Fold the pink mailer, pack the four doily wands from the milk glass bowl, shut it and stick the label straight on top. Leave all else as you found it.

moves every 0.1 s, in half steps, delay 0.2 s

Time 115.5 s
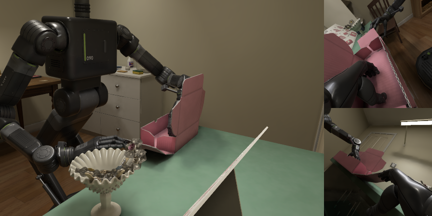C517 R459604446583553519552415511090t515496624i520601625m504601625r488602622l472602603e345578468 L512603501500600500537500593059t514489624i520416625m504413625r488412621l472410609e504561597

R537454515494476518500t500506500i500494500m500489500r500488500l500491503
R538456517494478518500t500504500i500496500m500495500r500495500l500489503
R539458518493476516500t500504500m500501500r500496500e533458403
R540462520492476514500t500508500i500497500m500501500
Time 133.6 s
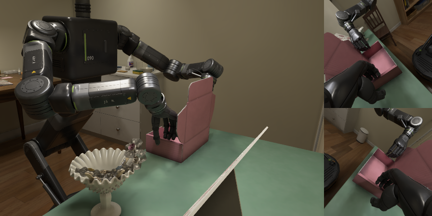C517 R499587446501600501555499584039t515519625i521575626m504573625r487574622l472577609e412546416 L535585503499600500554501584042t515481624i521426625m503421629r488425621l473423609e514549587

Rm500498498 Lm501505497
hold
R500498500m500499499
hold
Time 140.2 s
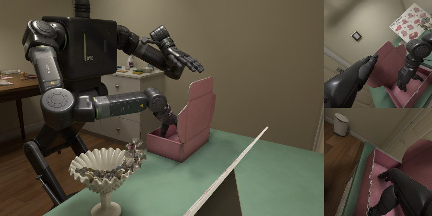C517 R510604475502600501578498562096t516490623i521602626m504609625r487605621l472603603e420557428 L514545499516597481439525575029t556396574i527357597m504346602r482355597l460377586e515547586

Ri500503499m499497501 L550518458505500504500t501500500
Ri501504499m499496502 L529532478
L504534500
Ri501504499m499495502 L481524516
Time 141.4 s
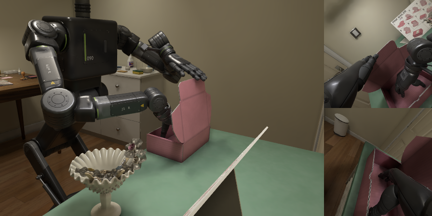C517 R510604476502600501578498562096t515490623i520605624m504607625r487605621l472603603e421557428 L515552491518596481434526570030t556397574i527356596m504346602r482355597l460377586e513551582

Rm500491502 L509538492479500480500
Rm500490502 L513542487481502481500l500501500
L518546484487502487500t499500500i500504504
Rm501489502 L521552485493500492500i500504504
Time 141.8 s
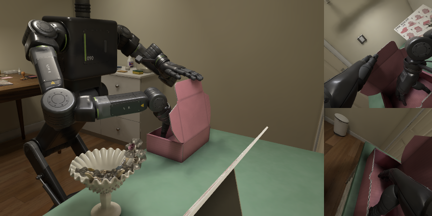C517 R510604476502600501578498562096t515490623i521604625m504607625r487605621l472603603e421557428 L515557490531589467439546565030t556396574i527355594m504346601r482355597l460376584e507558591

L520558486i500503504m501502502l501503504e488512514
Rm501488502 L514568492507500508500i500507508r500501502l501504505
Rt501503500 L504572500516500519500i499508510m500503504r500504506
Rm502487502 L493566509525500527500r500505507l501505507
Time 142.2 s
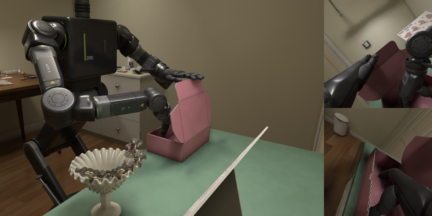C517 R510604476502600501578498562096t514491623i521604625m503607625r487605621l472603603e421557429 L517560488541581458445559559033t555396574i527353591m504344598r482352593l459374580e503562596

L488534512525500527500i499504505m500501502l501504505
Rt501503501m501487503 L487524513524500525500i500505506m500500501r500501501
L491516508r500502501l500500501
Rm501486503 L493502504507500508500m500502503l500498498
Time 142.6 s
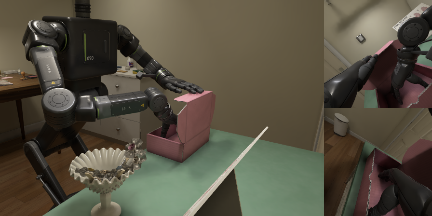C517 R510604476502600501578498562096t515491623i521604625m504606625r487605621l472603603e421557429 L516570490532588466440547565030t555396574i527357597m504345600r482354596l460378586e503562596

L497480502500500500500i500502503m500504504
L498454501499500498500m500504504
R491520496497500507500 L506438510500506500500i499502502r500501502
Rm501487501 L518432529501516502500i499500500m500501501r500500501
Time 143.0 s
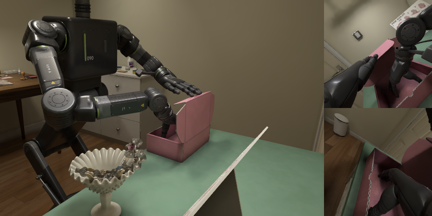C517 R510603476502600501578498562096t515491623i521604624m504605626r487605621l472603603e421557429 L514569491528591469438542567030t555396574i527359600m504344599r482355596l461378586e504562595

L534438557504532502500i499501501e529414595
L544442581507546503500i500498497e517382641
L547446590507552503500i501498497
R490518495 L546450589505550504500m500499500r500500499
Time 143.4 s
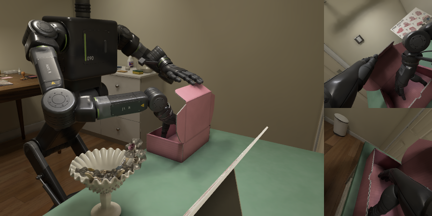C517 R511603476503600501578497562096t516491623i521604625m504605626r487605621l472603603e421557429 L516559495527591468443542570028t555396574i526359600m504347602r482355598l461378586e508553602

Rm500488502 L542454577502546503500
Rt500503501 L530466550499530503500i500499499
L515482521r500499500
Rt500503500 L504496502
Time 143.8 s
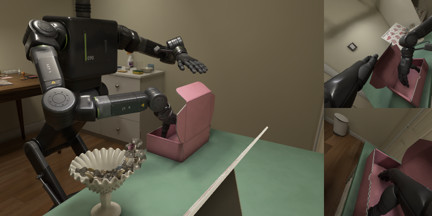C517 R511603476503600501578498562096t516491623i521604625m504604625r487605621l472603603e421557429 L525549513513593465471537588030t555396574i527357597m504346602r482356598l461377586e506530627

hold
hold
hold
hold
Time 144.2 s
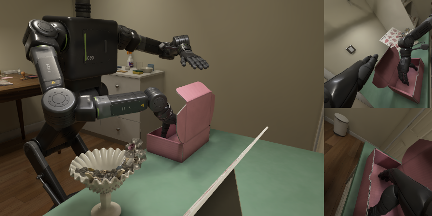C517 R510603476502600501578498562096t515491623i521604625m504604625r487605621l472603603e421557429 L527547516510593463476538589030t555396574i527356597m504346602r482355597l461377586e505527630

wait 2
Lt512509506i499506507m500503503r500501500
Lt523535522i497516515m500511510r501507506l500501501
Lt512565540i495530523m500527518r503516514l503503504
Rm500488502 Lt476587544i495529519m500539518r504522517l507510511
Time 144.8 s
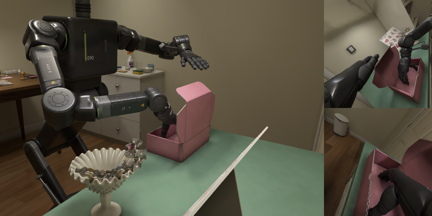C517 R510603476502600501578498562096t515491623i521604625m504604625r487605621l472603603e421557429 L527547516510593464476538589031t562400577i526359600m504348604r482356598l461378586e505527631

Lt446583530i497520512m500530512r504527516l511518516
Lt451555511i499511505m500517505r502517509l508514511
Lt468528499m500509502r501514506
Rt500503501 Lt487511497l501502502
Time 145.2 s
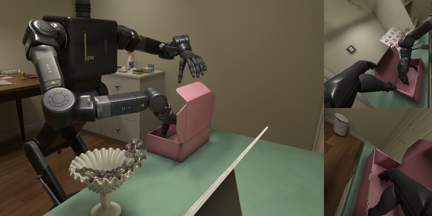C517 R510603476502600501578498562096t515491623i521604625m504604625r487605621l472603603e421557429 L527547516510593464476538589090t538494626i521390623m504387624r487383618l470391599e505527631

Lt492504499m500503500l501502502
Lt496502499
Ll501500500
hold
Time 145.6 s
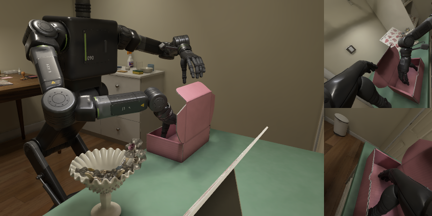C517 R510603476502600501578498562096t515491623i521604625m504604625r487605621l472603603e421557429 L527547516510593464476538589096t516512623i521394624m504394626r487392622l471396602e505527631

Rm501489502
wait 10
Rm500489501
hold
hold
hold
hold
hold
Rm500489502
hold
hold
hold
hold
Rm501489502
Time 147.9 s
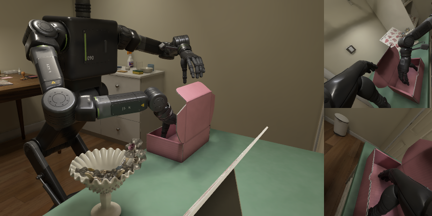C517 R511603476502600501578498562096t515491623i521604625m504604625r487605621l472603603e421557429 L527547516510593464476538589096t515512623i521394624m504393625r487392622l472396603e505527631

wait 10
L531522489497482518500t500494502i500508502m500503500r500503500l500502501
L562546479491462536500t500488502i500513502m500509500r500509500l500507504
Rm500489502 L583564471487448548500t500485501i500516501m500512500r500512500l500510505
L586566472487446548500i500511500m500512500r500511500l500510504
L584566473487448548500t500492499i500510499m500512500r500511500l500510503
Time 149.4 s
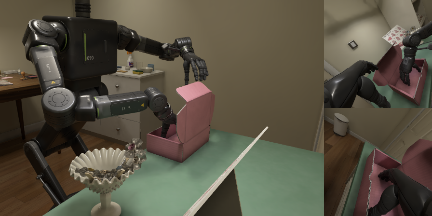C517 R510603476502600501578498562096t515492623i521604625m504605625r487605621l472603603e421557429 L531551514504593462463536585092t515507625i521402626m504397625r487396622l473400605e506529628

L584564473488448547500t500490500i500511500m500512500r500511500l500510502
L582564474488446547500t500486500i500512500m500512500r500511500l500512500
L581564475488446547500t500488500i500505500m500512500r500511500l500510500
L574562476489450544500t500497500i500505500m500505500r500510500l500504500
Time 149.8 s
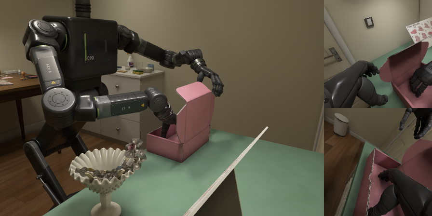C517 R510603476502600501578498562096t515491623i521604625m504604625r487605621l472603603e421557429 L547563509490588453427525563063t515493624i521417625m504413625r487411622l472413609e507539620

L567552479489456537500t500498500m500505500r500505500l500502500
Rm500490503 L545534485493472523500t500501500i500501500m500501500r500504500
L521514492496486512500t500491499i500504499m500503499
L505502497t500499500i500501500m499502500
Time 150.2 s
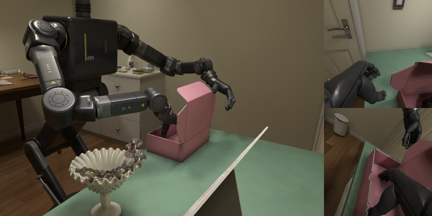C517 R511603476502600501578498562096t515491623i521604624m504604625r487605621l472603603e421557429 L561575504482580443406504535045t515484624i521425625m504423625r487423622l472422609e509548609

Rm500490502 L501498497500498500500t500494500i500504500m500502500
Lt500502500i500498500
hold
Rm500490501 Li500498500
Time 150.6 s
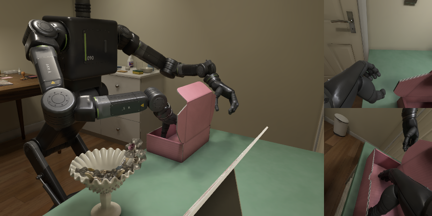C517 R510603476503600501578497562096t515492623i521604624m504604626r487605621l472603603e420557428 L564577503481578440404499529038t515480624i521427625m504426625r487425622l472423609e509549607

Lm500499500
L507498489
Rm500491501 L516498476
L521498457
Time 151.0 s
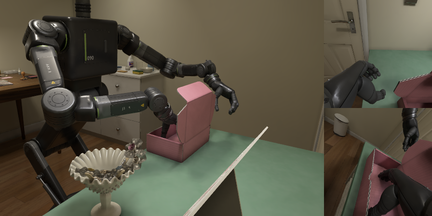C517 R511603476503600501578497562096t515491623i521604625m504604626r487605621l472603603e421557429 L564577503481578440404500529040t515481624i521426625m504426625r487425622l472423609e509549607

L518500445
L499498444e514502454
L481498453
L472498477
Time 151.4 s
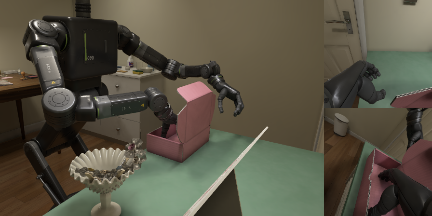C517 R511603476502600501578498562096t515492623i521604625m504604625r487605621l472603603e421557429 L568577495481578440404499529040t515481624i521426625m504425625r487425622l472423609e511550599

L471498499
L467500520
L456500529
L447500528
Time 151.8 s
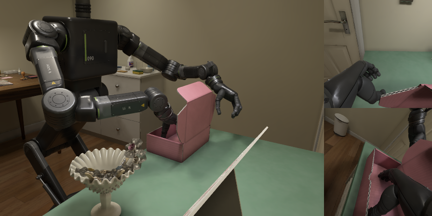C517 R511603476502600501578498562096t515492623i521604624m504604625r487605621l472603603e421557428 L563577492481578440404500529040t515481624i521426625m504425625r487425622l472423609e511551596

L441500519
L443494502500506500500
L447486485498514501500t500502501
Rm500492502 L457478467498526501500t500503501
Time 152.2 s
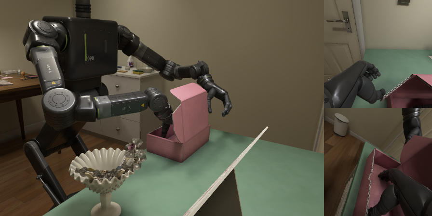C517 R511603476502600501578498562096t515491623i521604625m504604625r487605621l472603603e421557428 L554577497482578440404500529038t515479624i521426625m504425625r487425622l472423609e508552604

L467476452497534502500
L475478443498536501500t502506501
L479484442498532501500t504506501
L487490459500520500500t505505500
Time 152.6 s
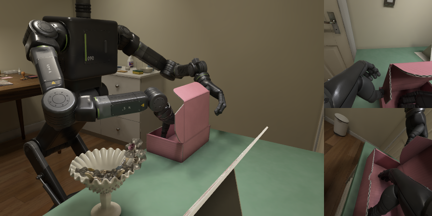C517 R511603476502600501578498562096t515491623i521604625m504604625r487605621l472603603e421557428 L546574491471577443411500545038t512478624i521426625m504425625r487425622l472423609e509551603

Lt506503500
Lt506501500
Lt506499500
Lt505498500
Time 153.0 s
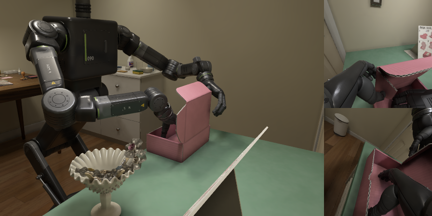C517 R511603476502600501578498562096t515492623i521604624m504604625r487605621l472603603e421557428 L544572485464577447417500555044t513484624i521426625m504425625r487425622l472423609e512550596

L498500497t505497500
hold
Rm499492502 Lt504497500
Lt501499500i500502500m500502500r500503500l500502500
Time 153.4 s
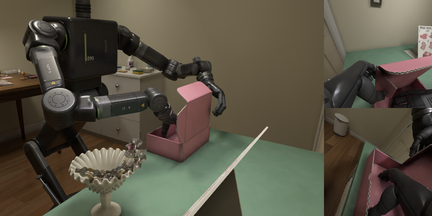C517 R510603476502600501578498562096t515492623i521604624m504604625r487605621l472603603e421557428 L544572485464577447417500555042t516483624i521426625m504425625r487425622l472423609e512550596

L497498495t499500500i500504500m500505500r500506500l500505500
L493498492i500504500l500505500
L492498491500500500500i500504500m500505500r500506500l500505500
L491500489i500504500m500505500r500506500l500505500
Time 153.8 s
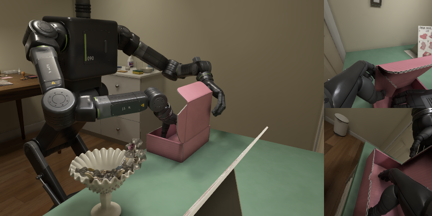C517 R510603476502600501578498562096t515492623i521604624m504604625r487605621l472603603e421557428 L543572485464577447417500555039t514482624i521429625m504428625r487429622l472427609e512550596

L491500489i500504500m500505500r500506500l500505500
Rm500493502 L491500489i500504500m500505500r500506500l500505500
L495500491i500504500m499505500r500506500l500505500
L497500490i500504500m499505500r500506500l500505500
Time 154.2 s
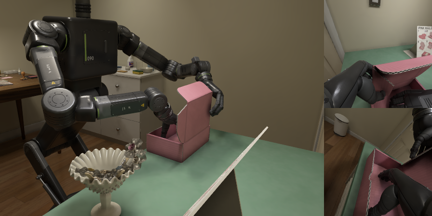C517 R510603476502600501578498562096t515492623i521604624m504604625r487605621l472603603e421557428 L542572483464577447417500555034t513483624i521433625m505434625r487437622l472433609e512551595

L499500491i500504500m500505500r500501499l500505500e504494495
L498500489i500504500m500505500l500505500
L501500490i500504500m500505500l500505500
L501500490i500504500m500506500l500505500
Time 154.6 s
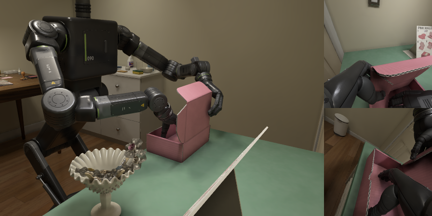C517 R510603476502600501578498562096t515492623i521604625m504604625r487605621l472603603e421557428 L541572482464577447417500555029t513483624i521438625m504440625r487441622l472439609e512551594

L499500491i500505500m500500499l501505500
Li500505500l501504500
L499500494i500505500
hold
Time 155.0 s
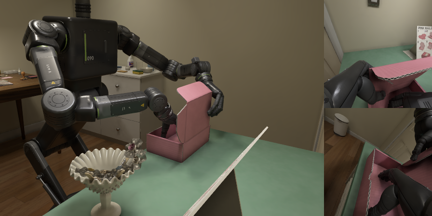C517 R510603476502600501578498562096t515492623i521604624m504604625r487605621l472603603e421557428 L542572481464577447417500555025t513484624i521443625m504444625r487440621l472445609e512550593

L499498494t502483498i500505498m500503500r500501500
Lt504471493i499510495m501506498r501502499
L500500496t504463488i499515492m501508496r501503499
Lt502480494i499512494m500504498
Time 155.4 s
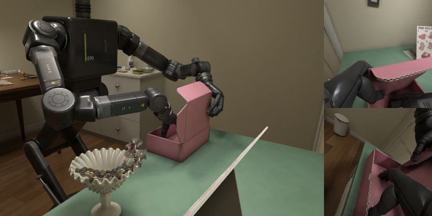C517 R510603476502600501578498562096t515492623i521604625m504604625r487605621l472603603e421557428 L542572480464577447417500555022t514482624i521446626m504443625r487440621l473447609e512550593

Rm500493501 Lt500492498i498513495m500504499r500500501l500503500
Lt500489497i497515494m500505499
Lr500501500
Lt501485496i501516494m500506498l500502500
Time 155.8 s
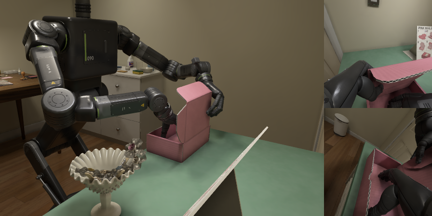C517 R510603476502600501578498562096t515492623i521604624m504604625r487605621l472603603e421557428 L542572480464577446417500555003t515467622i520449624m504448623r488442621l473448609e512550592

Lt502482495i502516494r500502499
Lt502479493i501518492m500507498
Lt502475491i499518491m501507497r500501500
Lr500501500
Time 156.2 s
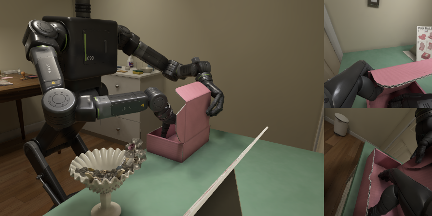C517 R510603476502600501578498562096t515492623i521604624m504605625r487605621l472603603e421557429 L542572480465577446417500555003t515468623i521451625m504450624r488444620l472451609e513550592

Lt500488496i498508496m501503498
Lt500501500i500499500m499500500r500499500
Lm499499500r500498500l500499500
Rm499492502 Lt500502500i501499500m499498500r500497500l500498500
Lt500502500i500498500m500497500r500497500l500497500
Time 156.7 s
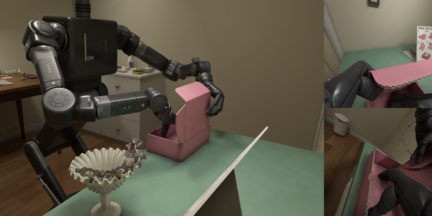C517 R510603476502600501578498562096t515492623i521604624m504605625r487605621l472603603e421557428 L542572480465577446417500555005t515470623i521450625m504449624r488444620l473451609e513550592

Lt500503500i500497500m500496500r500496500l500496500
L499498498t500508500i501486500m500489500r500490501l500488500
Rt501502500 Lt501514500i500478499m500483500r500490501l500482500
Lt501516500i499479499r500486501l500483500
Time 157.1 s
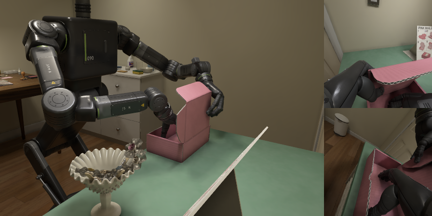C517 R510603476502600501578498562096t515492623i521604625m504604625r487605621l472603603e421557428 L542572480464577447417500555013t514474624i522447625m504446624r488440620l473447609e513550592

Lt502513500i499488500m500488501r500492500
Rm500492502 Lt501508500i499497501l500491500
Lt501503500
Rt501502501 Lt501500500
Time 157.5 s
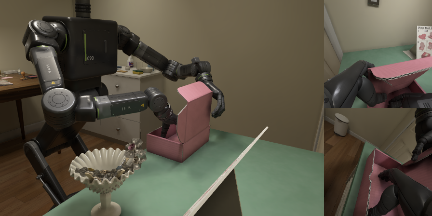C517 R510603476502600501578498563096t515492623i521604624m504605625r487605621l472603603e421557428 L542572480464577447417500555050t515491624i521425625m503428625r488426621l472429609e513550592

Lt501498500
L499498503t501496500m501500500
L502498508t501495500
L504498514t501494501
Rm500492502 L506500517t501494501
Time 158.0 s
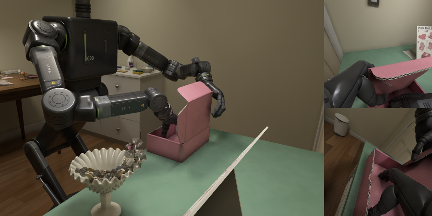C517 R510603476502600501578498562096t515492623i521604625m504604625r487605621l472603603e421557428 L542572480464577447417500555051t515492624i521426626m504426625r488426621l472423609e513550593

L507498526t501495501
L512496539t500496500
L517492551500502500500t500497500
L519490559500504500500t499499500
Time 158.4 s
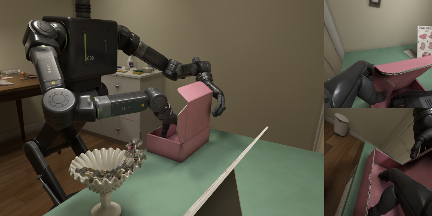C517 R510603476502600501578498562096t516492623i521604624m504604625r487605621l472603603e421557428 L543572483464577447417500555046t516487625i521426626m504426625r488426621l472423609e512550596

L519486570500514500500
L521482585501524502500t499499500
Rt500502500 L518482573500526500500t500498500
L510488540500516500500t500496500
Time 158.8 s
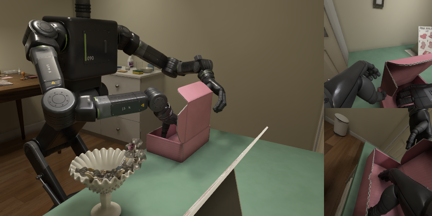C517 R510603476502600501578498562096t516492623i521604624m504604625r487605621l472603603e421557428 L546571494463577448418500558044t515485625i521426626m504426625r488426621l472423609e511547604

hold
hold
L498498497
Rm499492502
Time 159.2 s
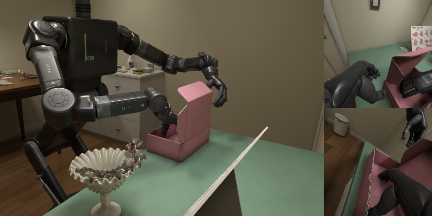C517 R510603476502600501578498562096t515492623i521604625m504604625r487605621l472603603e421557428 L548569505457577452426500567041t515482625i521426626m504426625r488426621l472423609e511544610

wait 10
Rm500493501
Rt501502501
hold
hold
hold
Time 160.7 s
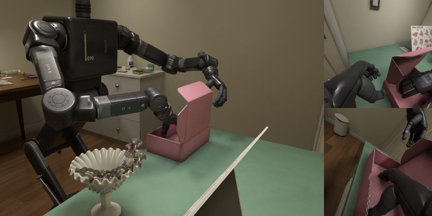C517 R510603476502600501578498562096t515491623i521604624m504604625r487605621l472603603e421557428 L548569504457577452426500567040t515481625i521426626m504426625r488426621l472423609e511544610

hold
Rm500493502
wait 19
Rm499493502
hold
hold
hold
hold
hold
hold
Rm500494502
hold
hold
hold
hold
hold
hold
hold
hold
hold
hold
hold
Rm500494501
hold
hold
hold
hold
Rm499494502
hold
hold
hold
hold
R492490495t500510503i500493501m500494501r500496500l500498501 L483502503502518485500t500503500i500497500m500496500r500496500l500496500
R491458496t500515502i500487501m500490500r500490500l500494503 L466506509503538470500t500509500i500491500m500491500r500491500l500491500
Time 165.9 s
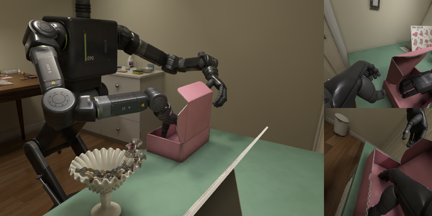C517 R510603476502600501578498562096t515492623i521604625m504604625r487605621l472603603e421557428 L548569504457577452426500567040t515481625i521426626m504426625r488426621l472423609e511544610

R484420493499504505500t500514501i500486501m500488500r500487500l500493504 L453508514502550461500t500514500i500486500m500486500r500486500l501489500
R475396489500504500500t500507499i500488500m500490499r500488500l500494503 L449508517502552461500t500517500i500483500m500483500r500484500l501488498
R458402474503504498500t499506499i500489500m500488500r500488500l500493503 L449508519502550461500t500518500i500483500m500482500r500483500l500488496
R448418457506500494500t499509499i500489500m500488500r500488500l500489503 L448510518504550460500t500516499i500487500m500484500r500484500l499487494
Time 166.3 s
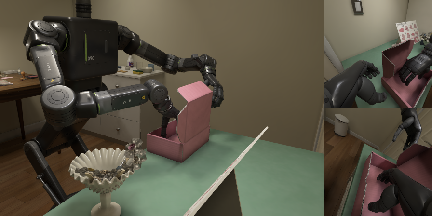C517 R509594475500600500579500561071t516507625i521590626m504594625r487594621l472597606e421555427 L543570506462585463444511582061t515491625i521415626m504415625r488414621l472412610e510544611

R437440430510496489500t500511500i500489500m500488500r500488500l500489502 L449510517504552460500
R432458415512494486500i500495500m500490500r500495500l500489500e396474448 L448510515504552460500t500505499i500495499l499492496
R433474405516496484500t500502500i500496500m500495500r500495500l500491500 L449510517502550461500
R443478409517502485500t500502500m500497500r500496500l500496500 L449510512503550463500
